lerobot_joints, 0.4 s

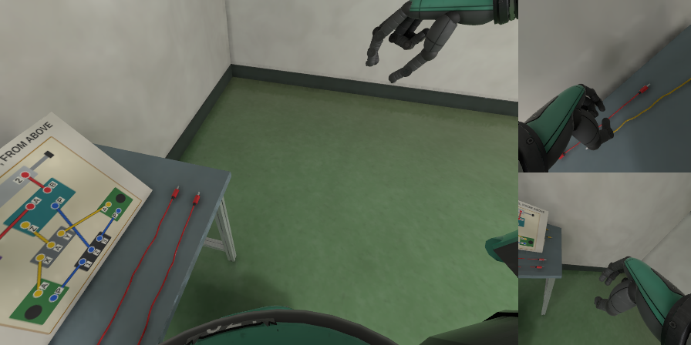R joints 55 99 -39 115 124 -51 -16, 432 -310 1193, 13 29 -95, 82 50 27, 31, tips 15 24 124, 24 70 126, 6 70 125, -10 40 66, -21 39 59. L joints 53 83 -67 73 56 -51 63, 451 677 928, 0 0 -100, -54 -84 0, 6, tips 18 -32 106, 18 -62 108, 6 -43 74, -10 -40 66, -21 -39 60. Torso joints 328. Base. Head -11 49. Camera 97 -15 1379, 61 -13 -78, -20 -98 1
{"right_j1.pos": 55.1, "right_j2.pos": 99.2, "right_j3.pos": -39.1, "right_j4.pos": 115.3, "right_j5.pos": 124.1, "right_j6.pos": -50.7, "right_j7.pos": -16.0, "right_grip.pos": 33, "right_thumb_x.pos": 14.8, "right_thumb_y.pos": 23.7, "right_thumb_z.pos": 124.3, "right_index_x.pos": 23.7, "right_index_y.pos": 70.1, "right_index_z.pos": 125.5, "right_middle_x.pos": 6.1, "right_middle_y.pos": 70.0, "right_middle_z.pos": 125.2, "right_ring_x.pos": -9.8, "right_ring_y.pos": 40.0, "right_ring_z.pos": 66.0, "right_little_x.pos": -21.1, "right_little_y.pos": 39.3, "right_little_z.pos": 59.3, "left_j1.pos": 53.4, "left_j2.pos": 83.0, "left_j3.pos": -67.4, "left_j4.pos": 72.8, "left_j5.pos": 56.5, "left_j6.pos": -50.6, "left_j7.pos": 62.8, "left_grip.pos": 6, "left_thumb_x.pos": 17.7, "left_thumb_y.pos": -31.8, "left_thumb_z.pos": 106.1, "left_index_x.pos": 18.1, "left_index_y.pos": -62.2, "left_index_z.pos": 107.7, "left_middle_x.pos": 6.3, "left_middle_y.pos": -43.3, "left_middle_z.pos": 74.2, "left_ring_x.pos": -9.6, "left_ring_y.pos": -40.5, "left_ring_z.pos": 66.5, "left_little_x.pos": -21.0, "left_little_y.pos": -39.5, "left_little_z.pos": 59.8, "t1.pos": 328.2, "forward.pos": 0.0, "left.pos": 0.0, "turn_left.pos": 0.0, "pan.pos": -11.4, "tilt.pos": 48.8}

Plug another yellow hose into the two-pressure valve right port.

{"right_j1.pos": 55.1, "right_j2.pos": 99.2, "right_j3.pos": -39.2, "right_j4.pos": 115.2, "right_j5.pos": 124.2, "right_j6.pos": -50.7, "right_j7.pos": -16.2, "right_grip.pos": 32, "right_thumb_x.pos": 15.0, "right_thumb_y.pos": 23.9, "right_thumb_z.pos": 124.3, "right_index_x.pos": 23.9, "right_index_y.pos": 70.6, "right_index_z.pos": 125.5, "right_middle_x.pos": 6.1, "right_middle_y.pos": 69.9, "right_middle_z.pos": 125.2, "right_ring_x.pos": -9.9, "right_ring_y.pos": 39.9, "right_ring_z.pos": 66.0, "right_little_x.pos": -21.6, "right_little_y.pos": 39.3, "right_little_z.pos": 59.4, "left_j1.pos": 53.5, "left_j2.pos": 83.0, "left_j3.pos": -67.4, "left_j4.pos": 72.8, "left_j5.pos": 56.4, "left_j6.pos": -50.7, "left_j7.pos": 62.9, "left_grip.pos": 6, "left_thumb_x.pos": 17.7, "left_thumb_y.pos": -31.7, "left_thumb_z.pos": 106.1, "left_index_x.pos": 18.0, "left_index_y.pos": -62.4, "left_index_z.pos": 107.7, "left_middle_x.pos": 6.7, "left_middle_y.pos": -43.4, "left_middle_z.pos": 74.0, "left_ring_x.pos": -9.6, "left_ring_y.pos": -40.5, "left_ring_z.pos": 66.5, "left_little_x.pos": -20.9, "left_little_y.pos": -39.5, "left_little_z.pos": 59.9, "t1.pos": 328.2, "forward.pos": 18.3, "left.pos": -2.7, "turn_left.pos": -1.3, "pan.pos": -11.3, "tilt.pos": 48.8}
